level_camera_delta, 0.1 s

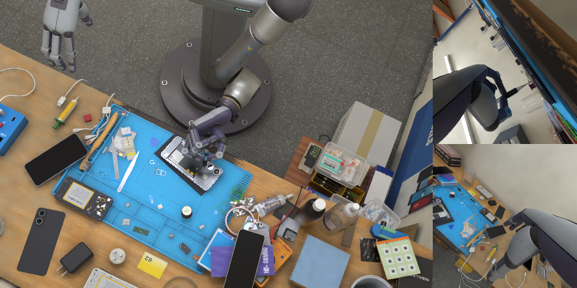R -258 879 591, 0 100 0, -28 0 -96, 106, tips 16 -12 136, 28 115 137, 6 116 138, -18 116 134. L 43 1063 371, 7 0 -100, 100 7 7, 0, tips 18 -40 113, 24 -61 114, 5 -32 78, -11 -28 71. Camera 1154, 6 93 37, 100 -7 0

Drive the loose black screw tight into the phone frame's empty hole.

R500500500 L500499500503501502501t500491493i499509495m500500501r500500500
